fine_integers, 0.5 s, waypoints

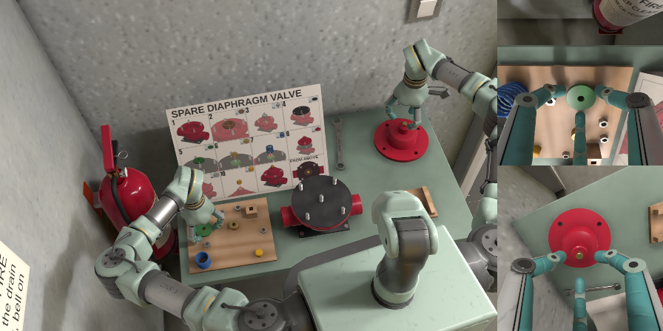R 602 -375 117, 0 0 -100, -49 87 0, 49, tips 0 -32 146, 28 17 146, -28 16 146. L 505 283 25, 0 0 -100, 93 36 0, 50, tips 0 34 146, 29 -16 147, -29 -16 147. Camera -220 238 1307, 57 -9 -82, -29 -95 -10
60245,-37531,11695,-7962,30379,76,4921,0,-3229,14635,2829,1657,14621,-2846,1617,14639,50453,28270,2542,17811,25849,-26,5040,0,3363,14643,2874,-1632,14698,-2862,-1626,14680

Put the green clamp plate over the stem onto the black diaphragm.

60261,-37481,11688,-7987,30358,54,4936,0,-3237,14633,2834,1673,14615,-2860,1617,14633,50455,28282,2535,17807,25848,-27,3801,0,2863,14643,2178,-1219,14702,-2362,-1326,14680
